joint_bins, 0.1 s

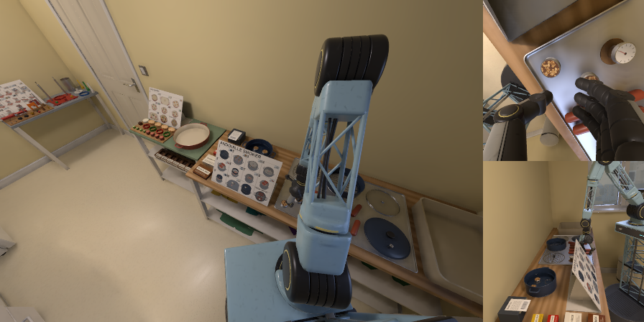R joints 14 35 -11 138 20 11 22, 425 -178 80, -7 -3 -100, 44 -90 -1, 39, tips 0 -32 176, 30 30 178, 0 30 178, -30 30 178. Torso joints 603. Base. Camera 18 193 933, 66 -9 -74, -13 -99 0

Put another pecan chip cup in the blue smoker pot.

127 129 127 127 131 129 132 71 128 128 128 128 128 128 128 128 128 128 128 128 128 128 128 128
